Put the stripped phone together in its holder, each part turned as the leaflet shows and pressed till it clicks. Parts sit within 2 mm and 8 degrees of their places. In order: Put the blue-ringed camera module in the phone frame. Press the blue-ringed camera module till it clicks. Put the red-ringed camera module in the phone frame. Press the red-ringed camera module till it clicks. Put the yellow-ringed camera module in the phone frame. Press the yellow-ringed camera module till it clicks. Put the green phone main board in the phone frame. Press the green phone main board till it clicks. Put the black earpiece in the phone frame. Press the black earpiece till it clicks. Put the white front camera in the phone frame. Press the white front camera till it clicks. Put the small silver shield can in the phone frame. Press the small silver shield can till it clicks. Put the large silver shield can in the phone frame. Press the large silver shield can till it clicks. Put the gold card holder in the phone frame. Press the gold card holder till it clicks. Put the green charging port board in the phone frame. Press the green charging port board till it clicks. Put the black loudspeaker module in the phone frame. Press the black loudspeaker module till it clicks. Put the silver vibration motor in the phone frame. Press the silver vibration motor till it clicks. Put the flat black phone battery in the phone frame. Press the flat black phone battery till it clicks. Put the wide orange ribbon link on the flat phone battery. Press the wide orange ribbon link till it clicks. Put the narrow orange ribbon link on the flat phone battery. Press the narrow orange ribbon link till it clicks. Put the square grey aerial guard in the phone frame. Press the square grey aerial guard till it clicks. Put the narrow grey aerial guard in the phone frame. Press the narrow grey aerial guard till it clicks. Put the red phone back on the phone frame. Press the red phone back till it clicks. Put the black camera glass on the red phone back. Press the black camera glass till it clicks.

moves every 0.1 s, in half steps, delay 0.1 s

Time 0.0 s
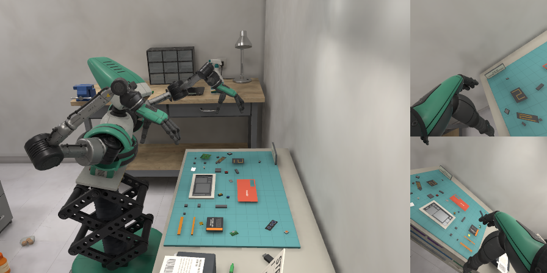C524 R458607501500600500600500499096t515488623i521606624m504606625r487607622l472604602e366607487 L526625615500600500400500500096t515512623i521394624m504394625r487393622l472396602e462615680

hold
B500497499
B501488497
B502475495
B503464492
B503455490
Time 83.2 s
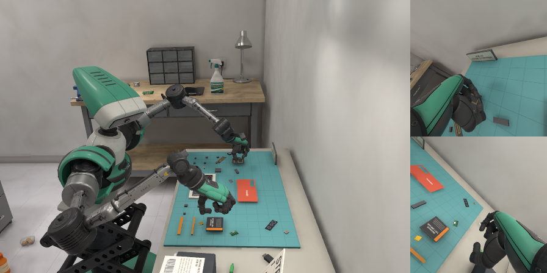C524 R503649450500600500600500510016t517525606i517569607m506543574r490540566l478539560e406635422 L531673579501600500421500438004t518468607i518441608m507455563r490457556l478458551e463607632

L409500464499546502500e469484544
L409502462499546502500e474494539
L411500462500544502500e477496534
L411500463500544502500e480498529
L411502463499544502500e481498525
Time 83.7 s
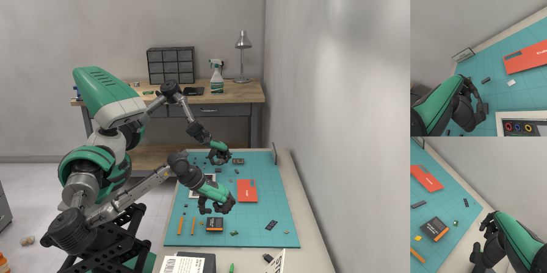C524 R503649450500600500600500510016t517525606i517569607m506543574r490540566l478539560e407635423 L507673569500600500403500476004t518468607i518441608m507455563r490457556l478458551e456605642

L418508466499542502500e486500518
L429514470500536502500
L449518477500526502500
L468522485498516500500
L482520494498508500500
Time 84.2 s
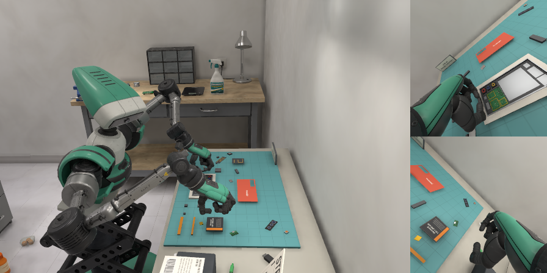C524 R503649450500600500600500510016t517525606i517569607m506543574r490540566l478539560e406635422 L490677562500600500400500505004t518468607i518441608m507455563r490457556l478458551e454605645

L494514499
hold
L500502500
L500500500
hold
hold
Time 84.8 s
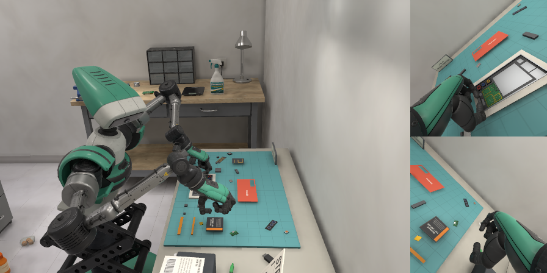C524 R503649450500600500600500510016t517525606i517569607m506543574r490540566l478539560e406635422 L490679561499600500400500506004t518468607i518441608m507455563r490457556l478458551e455606645

L500502500500502502500
L500506500500506502500
L500508500
L500506500
L500506498
L500506498
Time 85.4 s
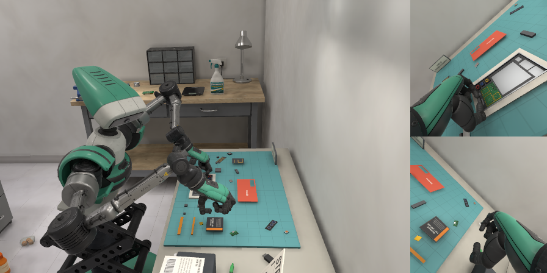C524 R503649450500600500600500510016t517525606i517569607m506543574r490540566l478539560e406635422 L490680561499600500400499508004t518468607i518441608m507455563r490457556l478458551e455607645

L500506500
hold
L500500500
hold
hold
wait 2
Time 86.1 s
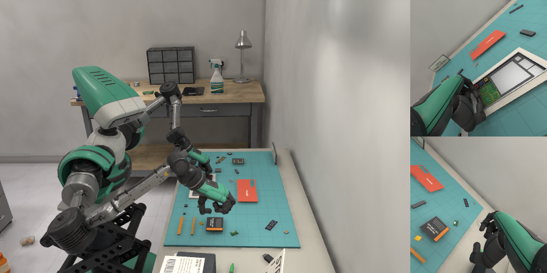C524 R503649450500600500600500510016t517525606i517569607m506543574r490540566l478539560e406635422 L490681561499600500400499508004t518468607i518441608m507455563r490457556l478458551e456608645

hold
Lt500495497i501506497
Lt500498499i500502499
Lt500501500i500499500
Lt500502500
Lt500503500i500498500
Lt500503501i500497500
Lt500503501
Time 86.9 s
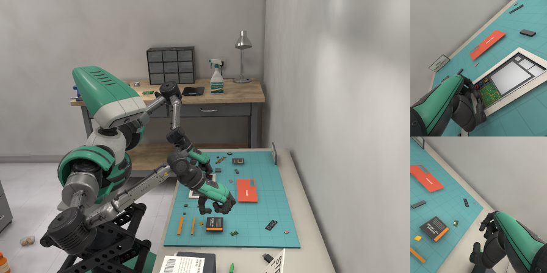C524 R503649450500600500600500510016t517525606i517569607m506543574r490540566l478539560e406635422 L490681561499600500400499508007t518469606i518439608m507455563r490457556l478458551e456608645

L498500500
hold
L498498500t500503501
L498496500
L500496500
hold
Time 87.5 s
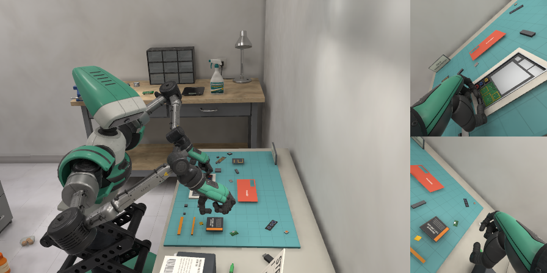C524 R503649450500600500600500510016t517525606i517569607m506543574r490540566l478539560e406635422 L490681561499600500400499508011t517473607i518438608m507455563r490457556l478458551e455607645

L500498500t500499500m500500501
Lt500497499i499499499m500501505r500501502l500500503
Lt500497499m500500506r500502506l501502505
Li500499500m500500506r500502504l501503506
Lt500495499i501505500m499500507r500502508l501502506
L498500500t500495500l500501504
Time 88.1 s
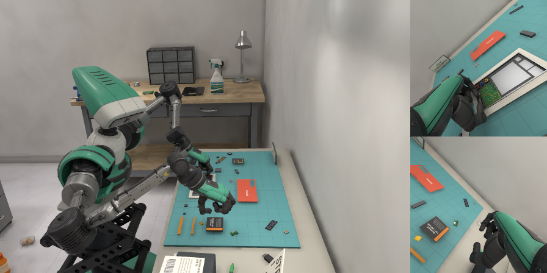C524 R503649450500600500600500510016t517525606i517569607m506543574r490540566l478539560e406635422 L490681561499600500400499508007t518469606i518438608m506456571r490459562l479461557e455607645

L496500501i500505500
Lt500498500i500505500m500500501
L496500501i500505500
Lt500498500i501505500
L496500501t500497500i501505500
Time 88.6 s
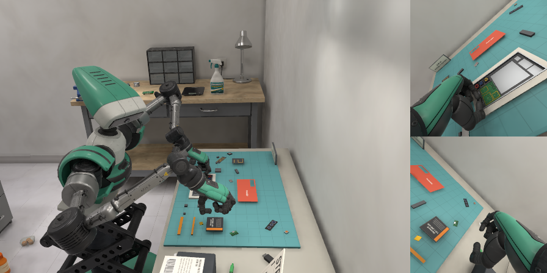C524 R503649450500600500600500510016t517525606i517569607m506543574r490540566l478539560e406635422 L489681561499600500400499508000t518464606i519446608m506456574r490460566l478461560e455607646

L496500501t500497500
L496500501500500498500t500497500
Lt500496500
L498500500t500495500
Lt500499499i500502499
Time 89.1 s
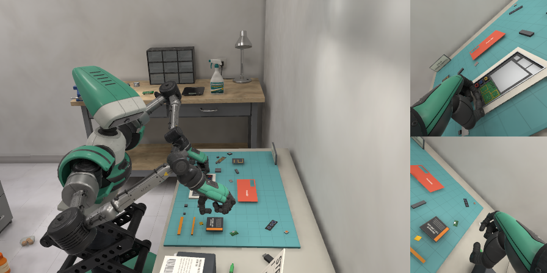C524 R503649450500600500600500510016t517525606i517569607m506543574r490540566l478539560e406635422 L488681562499600500400500508000t517460607i519448609m506456574r490460566l478461560e455608646

L498502500t500497498i500504498m500500498r500499498l501500499
L498508500t501495496i501506496m500500497r500500497l501500497
L498510500t501494496i501507496m500500497r500500497
L498514500m500500497r500500497l501500497
L499516502i501506497m500500497r500500497
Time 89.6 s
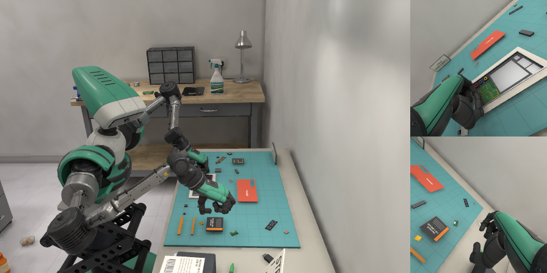C524 R503649450500600500600500510016t517525606i517569607m506543574r490540566l478539560e406635422 L488681561500600499400500508000t517460605i519450607m506456571r490460563l479461556e455608646

L497520503m500500497r500500497l500500498
L497524503m500500497r500500497l500500498
L495528503m500500497l500500498
L495530503m500500497r500499497l500499498
L495534503m500500497l500499498
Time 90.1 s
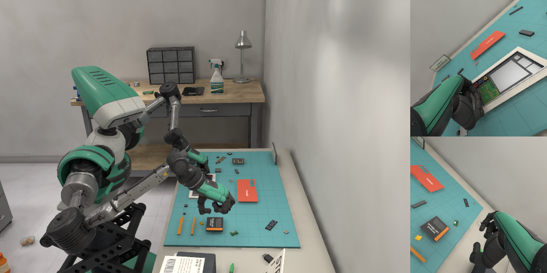C524 R503649450500600500600500510016t517525606i517569607m506543574r490540566l478539560e406635422 L488682561501600499400501508000t517460604i520449605m506456566r490460558l479460553e455609646

L495540503t501494499m500500497
L493544504m500499498r499499499l500499499
R504502501 L504502501500500500500
hold
Lr500498499l500499499
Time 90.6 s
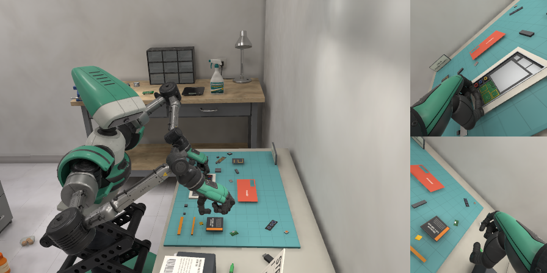C524 R503650450500600500600500510016t517525606i517569607m506543574r490540566l478539560e406636422 L489682561501600498400501508000t517460605i520450606m506455563r490459557l478459551e455609647

hold
hold
hold
R502502500 L498492500
L498482500
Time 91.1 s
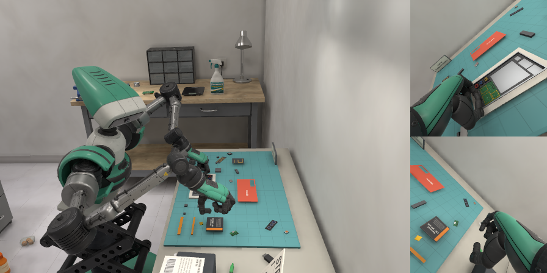C524 R503649450500600500600500510016t517525606i517569607m506543574r490540566l478539560e406635422 L489681561501600498400502508000t517460606i519450607m506455563r490457556l478458551e455609647

L500484500
Lt501494497
hold
hold
L501492506500512502500t501495497i501504497m500500501r500500501l500500501
L505484511500526502500t501501499i500497499m500502503r500501502l501501504e473502533
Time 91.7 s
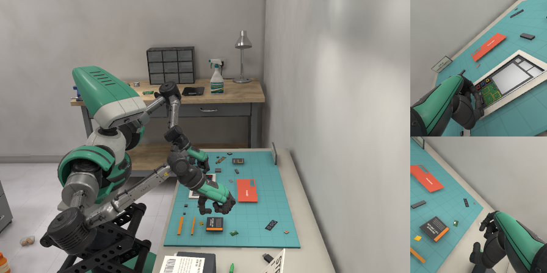C524 R503649450500600500600500510016t517525606i517569607m506543574r490540566l478539560e406635422 L489679562501600499400501510000t517460606i519450607m506455563r490457556l478458551e454609648

L507486519502540501500t500507501i498490500m500500506r500501505l501502506
L508490527503552503500t500509501i498488501m500501506r500502505l501502506
L509494531503560503500l500501502
L511496530503564503500m500500502r500500502l500500502
L511500530505566503500m500500502r500500502l500500502
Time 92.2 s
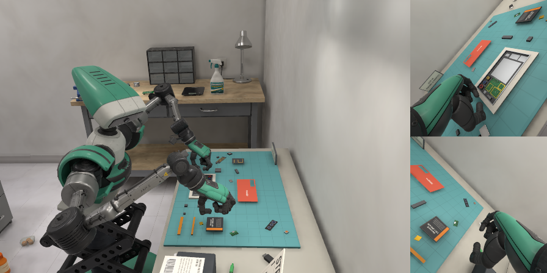C524 R503649450500600500600500510016t517525606i517569607m506543574r490540566l478539560e406635422 L491676568498600501415498552006t517468606i518437608m506457570r490459562l478460557e443615662

L511500530505566503500m500500502r500500502
L509500531504566501500m500500502r500500502e485516514
L509502531506564501500m500500502r500500502
L511502528506560501500m500500502
L508504525504554501500m500500502r500501501
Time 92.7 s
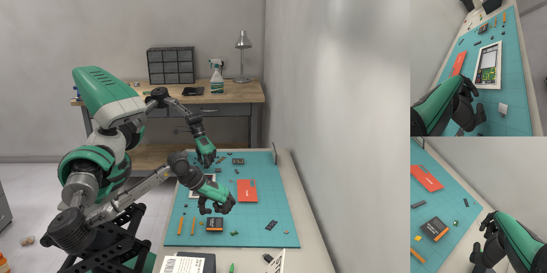C524 R503649450500600500600500510016t517525606i517569607m506543574r490540566l478539560e406635422 L494676576499600507459493591007t517469607i518437608m506457573r490459565l478460559e440620665

L507506519504544499500r500501501
L505506513504532499500
L502506508502518500500
L499508504502510500500
L500506502
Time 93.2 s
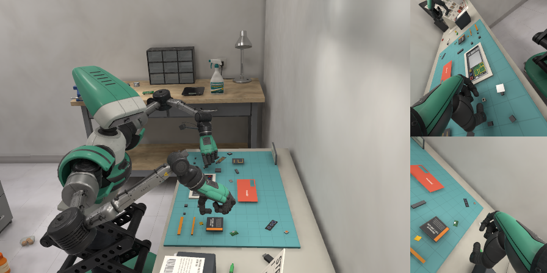C524 R503649450500600500600500510016t517525606i517569607m506543574r490540566l478539560e406635422 L495678580501600509489491599007t518469607i518437608m506457574r490460566l478460559e442622664

hold
hold
hold
hold
L501510498499504504500
L503518493497508507500
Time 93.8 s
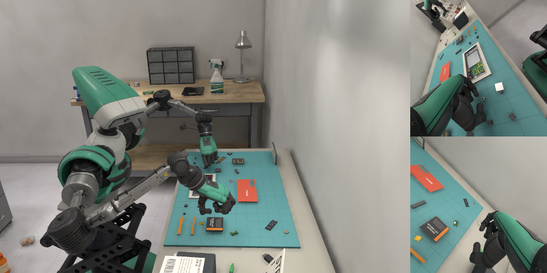C524 R503649450500600500600500510016t517525606i517569607m506543574r490540566l478539560e406635422 L496679580501600510491490599007t518469607i518437608m506457574r490460566l478460559e443623664

L501518496499508504500
L501514498e507496494
L500508500500500500500
L498504500
hold
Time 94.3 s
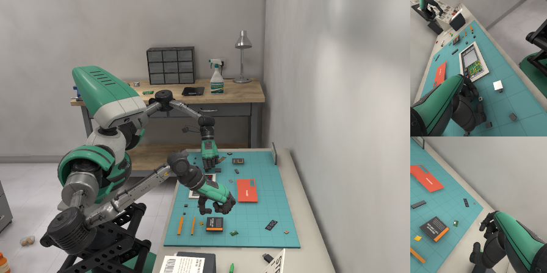C524 R503649450500600500600500510016t517525606i517569607m506543574r490540566l478539560e406635422 L496683580499600509495491599007t518469607i518437608m506457574r490460566l478460559e445623663

hold
Lt500497500i500503500
Lt500495500i501505500
hold
Li501505500
Li500505500
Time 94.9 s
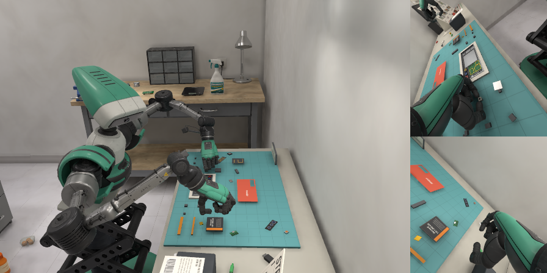C524 R503649450500600500600500510016t517525606i517569607m506543574r490540566l478539560e406635422 L496683579499600509495491599001t518465607i519441608m506457574r490460566l478460559e444623663

Lt500499500
Lt500498500i500505500
Lt500497500
Lt500497500
Lt500500499i500501500
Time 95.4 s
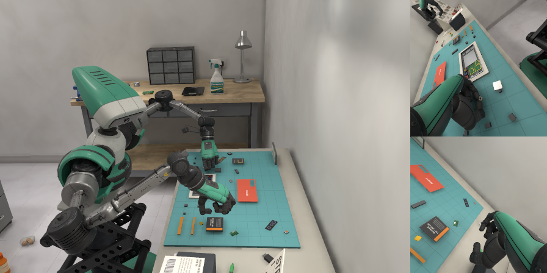C524 R503649450500600500600500510016t517525606i517569607m506543574r490540566l478539560e406635422 L496683579499600509495491599000t517462607i519447608m506457574r490460566l478460559e444623663

Lt501498498i501503498m500500499r500500499
Lt501496497i501505497m500500497r500500497l501500498
Lt501494497i501506496
Lm500500497r500500497l501500497
Lm500500497r500500497
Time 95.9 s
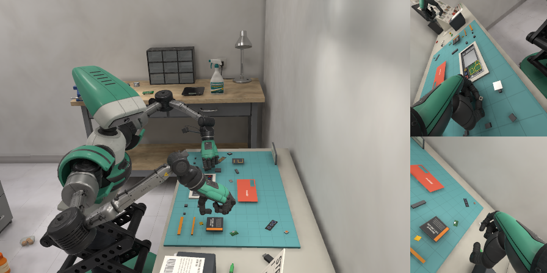C524 R503649450500600500600500510016t517525606i517569607m506543574r490540566l478539560e406635422 L496683579499600509495491599000t517462606i519447608m507457571r490460563l479460557e445623663

Li502507496m500500497r500500497l500500498
Lm500500497r500500497l500500498
Li501507496m500500497r500500497l500499498
L498494500
L498486500m500500497r500499498l500499498
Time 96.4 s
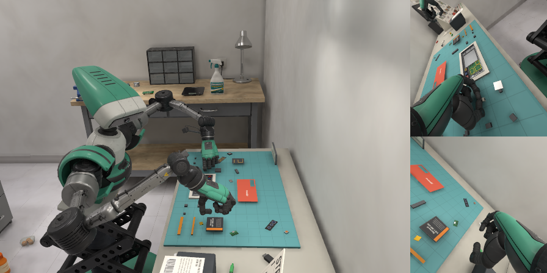C524 R503649450500600500600500510016t517525606i517569607m506543574r490540566l478539560e406635422 L496683579499600509494491599000t518462606i520447608m507457567r490460559l479460554e445623663

L499474496t501496498l500499498
L499464486500502500500t501495497m500499498r500499498
L499468463500506500500t501495498i501506497m500499498r500499499l500499499
L501478442500508500500m500499499r499499499
L503490434500508500500m500499499r499498499e541482455
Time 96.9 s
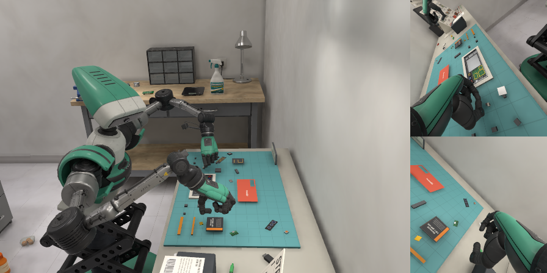C524 R503649451500600500600500510016t517525606i517569607m506543574r490540566l478539560e406635422 L496676574499600509497491600000t518460606i519449608m507456563r490459557l478458551e449620658

L501500436500508500500i501506496e539482456
L501508451500506500500t500494497
L500514467
L501514485t500498499i500502498l500500499
L499510496m500501502r500500501l501501501
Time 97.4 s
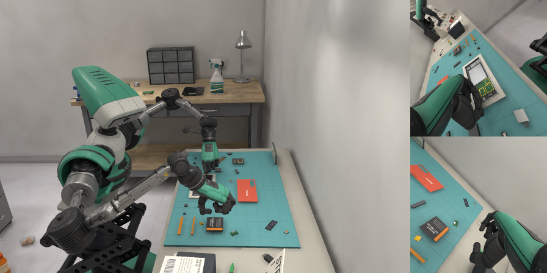C524 R503649450500600500600500510016t517525606i517569607m506543574r490540566l478539560e406635423 L496677561499600510502490599000t517460606i519449608m507455562r490457556l478458551e456618650

L498506500m500501503r500501503l501501502
Lm500501504l501501503
L500500500r500501502
Lt500499499m500500502r500500502
Ll500501501
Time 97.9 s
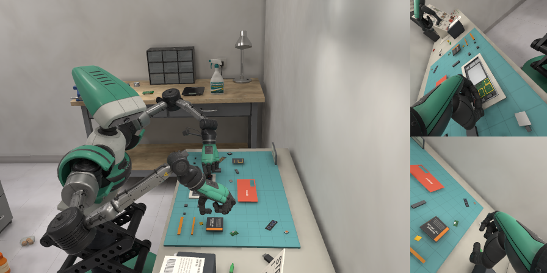C524 R503649450500600500600500510016t517525606i517569607m506543574r490540566l478539560e406635422 L496679560499600510502491600000t517460606i519449607m507456567r490458560l479459554e456618650

hold
Lm500500501
hold
L498498500i501502499
L497488507499502496500t500501500i500498500m500500502r500501501l501500501
L495478514498502490500t500506502i499492501m500501503r500500502l501501503
L491480525496502482500t500509501i498488500m499500506r500499503l500501504
L487488534496502476500t500507501r500499503l500500504
